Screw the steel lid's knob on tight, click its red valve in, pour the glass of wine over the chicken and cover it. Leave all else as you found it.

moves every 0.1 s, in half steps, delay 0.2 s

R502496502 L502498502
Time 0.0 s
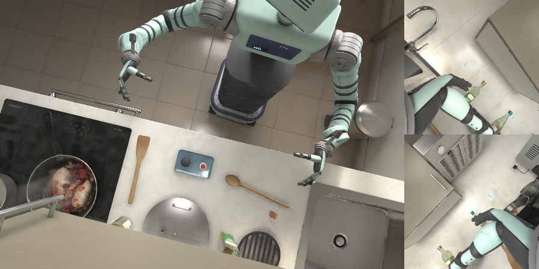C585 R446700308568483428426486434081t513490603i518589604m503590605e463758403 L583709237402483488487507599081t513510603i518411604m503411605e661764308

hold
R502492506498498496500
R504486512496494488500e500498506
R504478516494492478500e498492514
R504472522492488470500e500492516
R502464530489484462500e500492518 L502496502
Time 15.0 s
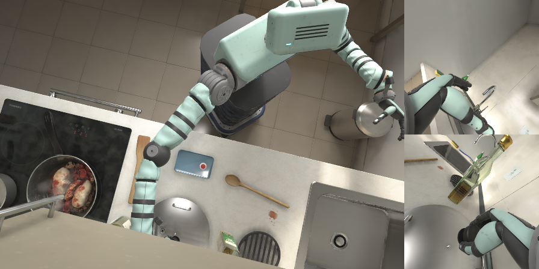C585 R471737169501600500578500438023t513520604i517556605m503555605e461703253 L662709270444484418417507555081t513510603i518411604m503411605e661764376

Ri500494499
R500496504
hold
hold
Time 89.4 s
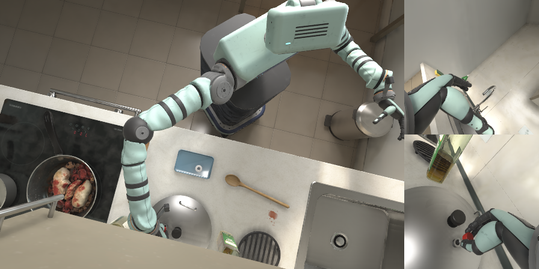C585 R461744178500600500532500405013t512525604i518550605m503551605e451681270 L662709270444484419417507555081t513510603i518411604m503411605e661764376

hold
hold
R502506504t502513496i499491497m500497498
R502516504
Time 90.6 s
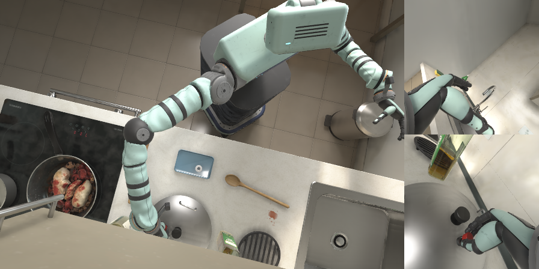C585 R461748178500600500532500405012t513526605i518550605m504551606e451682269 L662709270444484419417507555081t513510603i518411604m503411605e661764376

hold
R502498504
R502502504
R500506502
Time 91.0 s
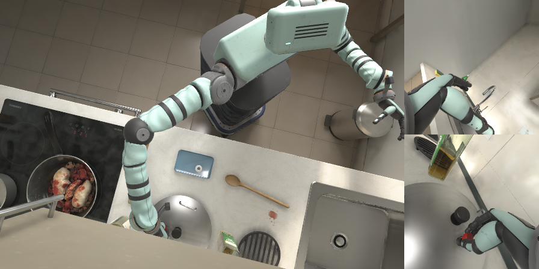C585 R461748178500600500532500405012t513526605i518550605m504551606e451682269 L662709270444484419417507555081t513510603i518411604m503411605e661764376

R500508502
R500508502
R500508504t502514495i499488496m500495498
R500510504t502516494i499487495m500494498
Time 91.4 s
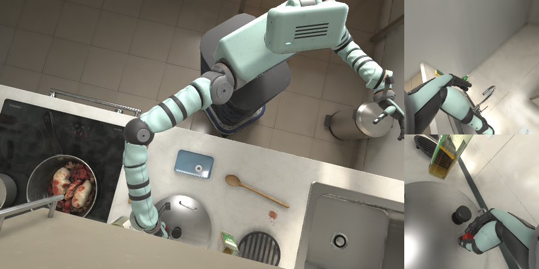C585 R461750178500600500532500405012t513526604i518550605m504551606e451683268 L662709270444484419417507555081t513510603i518411604m503411605e661764376

R500514502t502518493i499486494m500494497
R498516502t503519493i499485493m500493497
R498518504i499486494m500494498
R496518502
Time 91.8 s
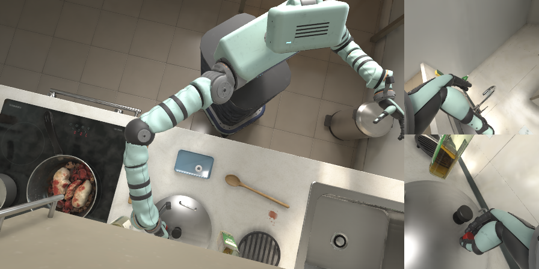C585 R461751178500600500532500405011t513526604i518549605m503551605e452683268 L663709271444483419417507555081t513510603i518411604m503411605e661764376

R496516502
Rt502519493i499488495m501494498
hold
hold
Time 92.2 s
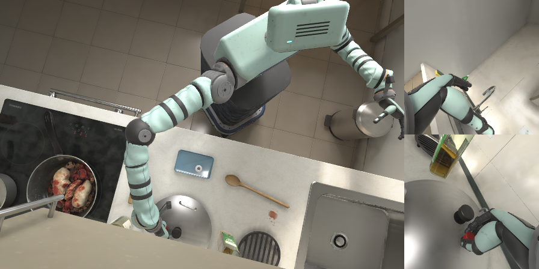C585 R461752178500600499532500405011t513526604i518548605m503551605e452683267 L663709271444483419417507555081t513510603i518411604m503411605e661764376

R498518502
R498520502
R498522502
R496524502
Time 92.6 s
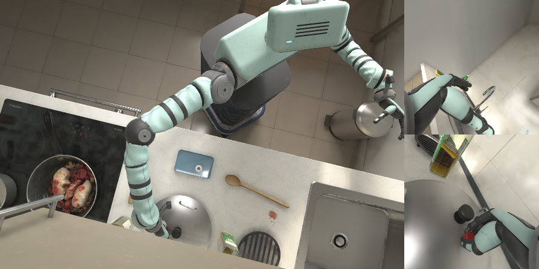C585 R461752178500600499532499405011t513526604i519548605m503551605e452683267 L663709271444483419417507555081t513510603i518411604m503411605e661764376

hold
hold
hold
R496514500
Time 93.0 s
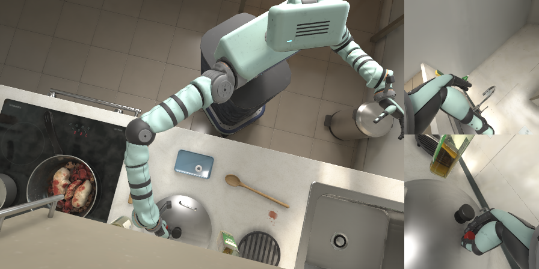C585 R461752178500600499532499405011t513527604i519548605m503551604e452684267 L663709271444483419417507555081t513510603i518411604m503411605e661764376

R494508500
R494504500
R494500500
hold
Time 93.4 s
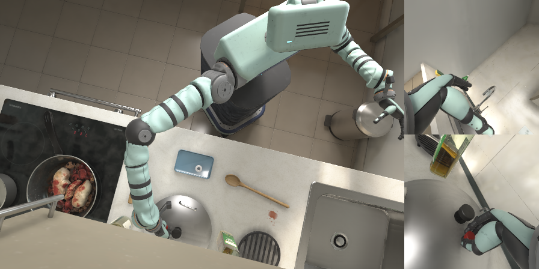C585 R461752178500600500532500405011t513526604i519548605m503551605e452683268 L663709271444483419417507555081t513510603i518411604m503411605e661764376

R494502502
hold
hold
hold
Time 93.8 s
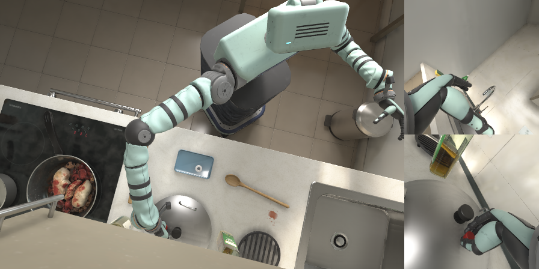C585 R461752178500600500532500405011t514526604i519548605m503551605e452683268 L663709271444483419417507555081t513510603i518411604m503411605e661764376

R498498502
hold
hold
hold
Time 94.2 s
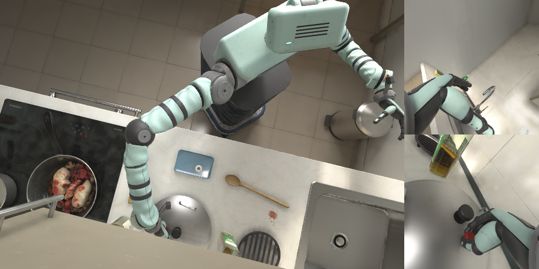C585 R461752178500600500532500405011t513526604i519548605m503551605e451683268 L663709270444483419417507555081t513510603i518411604m503411605e661764376

R500496502
hold
hold
hold
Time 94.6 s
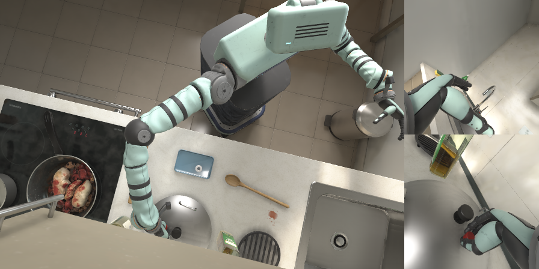C585 R461752178500600500532500405011t513526604i519548605m503551605e451683268 L662709270444484419417507555081t513510603i518411604m503411605e661764376

R498498502t501513496i498492497m500494498
R498502502t500504499i499498499m500498499
R496504502t500499500i500501500m500501500
Rt500499500i501501500m500502500
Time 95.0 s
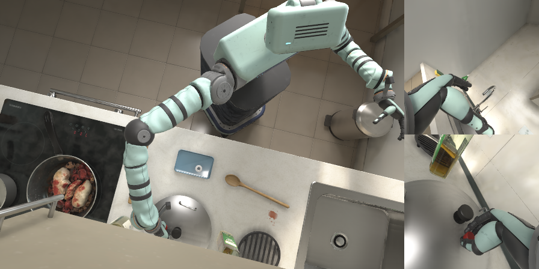C585 R461751178500600500532500405012t513526604i519549605m503551605e451683268 L662709270444483419417507555081t513510603i518411604m503411605e661764376

Rt500498500i501501500m500502500
Rt500498500i500502500m500502500
Rt500494500i500508500m500506500
Rt500493500i500510500m500506500
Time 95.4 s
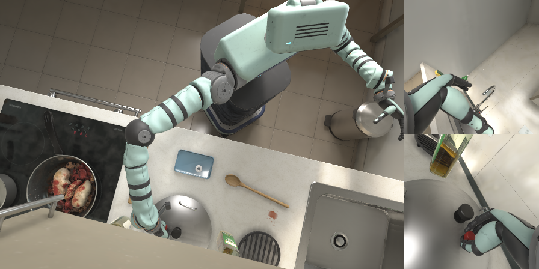C585 R461752178500600500532500405016t513524604i520551605m503554605e452683268 L662709270444484419417507555081t513510603i518411604m503411605e661764376

Rt500496501i498508500
Ri498503500
hold
R500494502
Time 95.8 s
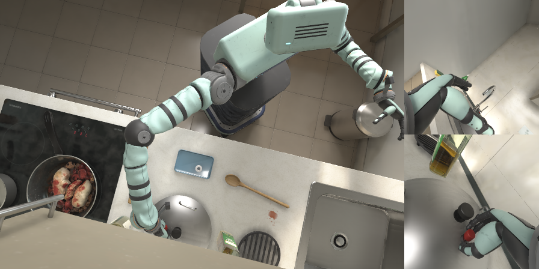C585 R460752178500600500532500405030t513518604i519561605m503560605e452683268 L662709270444484419417507555081t513510603i518411604m503411605e661764376

R500492502
R500490504
R500490504
R502492502
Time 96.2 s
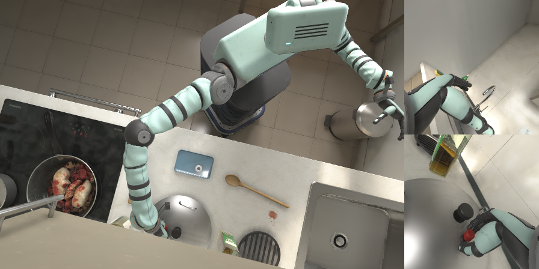C585 R460752178500600500532500405030t513518605i518560605m503560605e451683268 L662709270444484419417507555081t513510603i518411604m503411605e661764376

hold
hold
Rt500503500m500499500
R500494504t500507500i500495500m500495500
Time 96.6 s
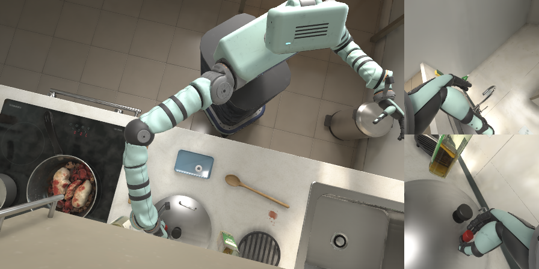C585 R460751178500600500532500405030t513518605i518560605m503560605e451683268 L662709270444484419417507555081t513510603i518411604m503411605e661764376

R502492504
Rt499506500i500495500m500495500
Rt499506500i500495500m500494500
Rt500506500i500495500m500494500
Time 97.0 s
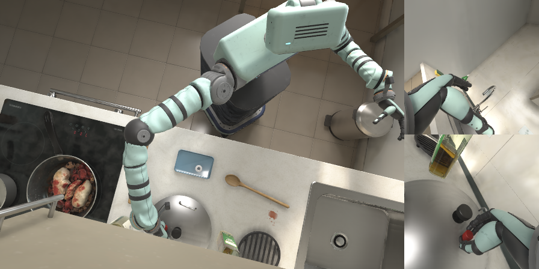C585 R461751178500600500532500405019t513524605i518556605m503556605e451683268 L662709270444484419417507555081t513510603i518411604m503411605e661764376

Rt500502500i500499500m500499500
Rt501509497i499495498m500498498
Rt502517493i499490496m501495497
Rt502522491i499487495m501493497
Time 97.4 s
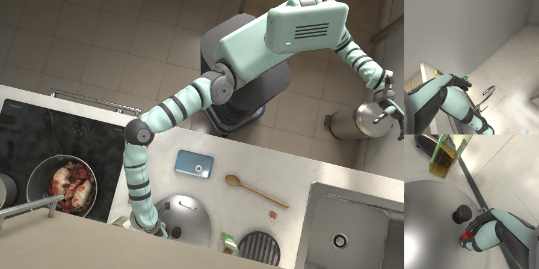C585 R461751178500600500532500405015t513526606i518554606m503553606e451683268 L662709270444484419417507555081t513510603i518411604m503411605e661764376

hold
R500492502498500498500t501515495i500491497m500495498
R500486502496500494500t501514495
R500486504494500490500
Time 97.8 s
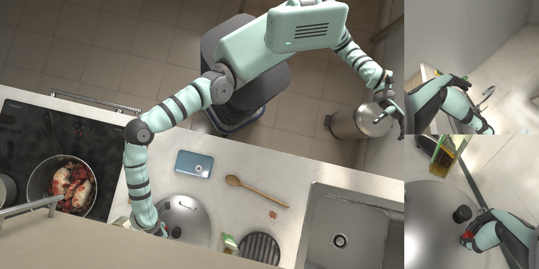C585 R461750178500600500532500405013t513528604i518553605m504553605e451682268 L662709270444484419417507555081t513510603i518411604m503411605e661764376

R498490506492500484500
R494492506492500484500
R492492504494500490500
R496494504496500492500
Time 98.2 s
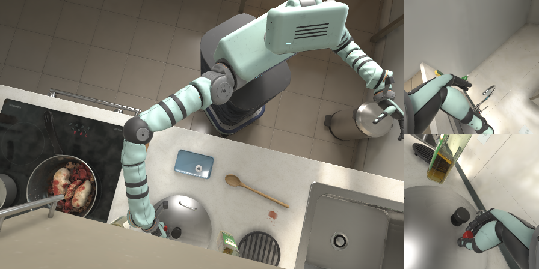C585 R461749178509599495531493405013t513528604i518553605m503552605e451681270 L662709270444484419417507555081t513510603i518411604m503411605e661764376

R498494504496500492500
R500496504496498492500
R500498504496498492500e492520506 Le500500498
R500498504496500492500
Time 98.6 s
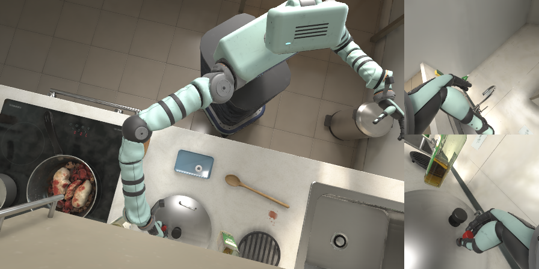C585 R460748178515598492531487406013t513528604i518553605m503552605e450683271 L662708270444483419417507555081t513510603i518411604m503411605e662765375

Ri499492498
Rt502515495
Rt501514495
hold
